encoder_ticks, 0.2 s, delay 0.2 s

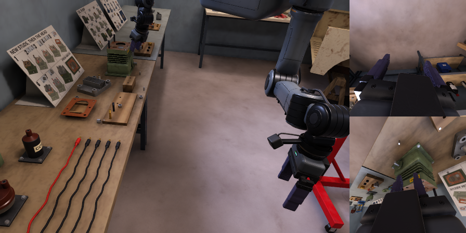R joints 6 107 -103 119 10 -38 -13, 0 -620 174, 0 -43 -90, 99 10 -4, 30. L joints -3 -2 31 113 19 -105 69, 361 441 193, 13 -4 -99, 87 48 9, 94. Torso joints 628. Base. Camera 880 488 673, -63 -54 -57, -69 72 8
2114,3264,872,3407,2165,1618,1900,30,2018,2020,2399,3333,2263,852,2838,94,628,0,0,2048

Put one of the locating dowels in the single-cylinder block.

2127,3079,861,3291,2086,1506,2139,30,2018,2020,2399,3333,2263,852,2838,94,628,0,0,2048
